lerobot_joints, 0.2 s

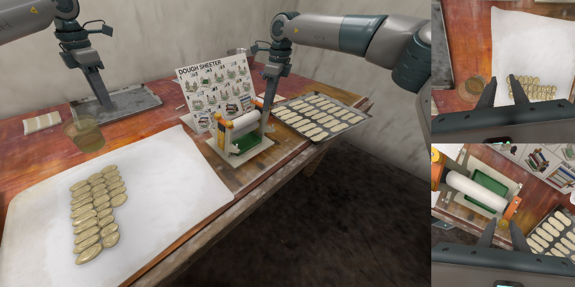R joints 111 24 -109 66 -69 89 160, 741 -206 177, 0 0 -100, 85 -53 0, 37. L joints 113 48 -96 85 -76 102 -5, 643 361 239, 0 0 -100, -68 -73 0, 35. Torso joints 605. Base. Head 0 42. Camera 140 1 517, 74 0 -67, 0 -100 0
{"right_j1.pos": 110.7, "right_j2.pos": 24.5, "right_j3.pos": -109.1, "right_j4.pos": 65.5, "right_j5.pos": -68.9, "right_j6.pos": 88.8, "right_j7.pos": 159.7, "right_grip.pos": 29, "left_j1.pos": 113.2, "left_j2.pos": 47.9, "left_j3.pos": -96.0, "left_j4.pos": 84.8, "left_j5.pos": -75.6, "left_j6.pos": 102.1, "left_j7.pos": -5.4, "left_grip.pos": 27, "t1.pos": 605.5, "forward.pos": 0.0, "left.pos": 0.0, "turn_left.pos": 0.0, "pan.pos": 0.0, "tilt.pos": 42.0}

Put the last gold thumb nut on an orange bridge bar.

{"right_j1.pos": 110.4, "right_j2.pos": 24.5, "right_j3.pos": -108.1, "right_j4.pos": 65.3, "right_j5.pos": -69.6, "right_j6.pos": 89.5, "right_j7.pos": 151.7, "right_grip.pos": 27, "left_j1.pos": 113.1, "left_j2.pos": 47.8, "left_j3.pos": -96.0, "left_j4.pos": 84.7, "left_j5.pos": -75.6, "left_j6.pos": 102.1, "left_j7.pos": -5.4, "left_grip.pos": 27, "t1.pos": 605.4, "forward.pos": 0.0, "left.pos": 0.0, "turn_left.pos": 0.0, "pan.pos": -0.2, "tilt.pos": 41.9}
